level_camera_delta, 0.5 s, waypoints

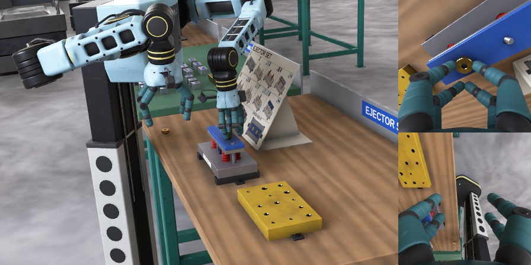R -109 403 1261, -3 99 14, -97 0 -25, 70, tips 19 -44 131, 19 43 131, -19 43 131, -19 -43 131. L 55 574 1579, 8 100 -2, 27 -1 96, 22, tips 19 19 130, 19 -20 131, -19 -7 127, -19 7 127. Base. Camera 1521, -3 34 94, 100 8 0

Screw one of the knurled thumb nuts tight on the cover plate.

R500500500500500500501t500500500i500500500m500500500r500499500 L500500499500508500508t500505500i500497500m500489502r500511502 B500500500
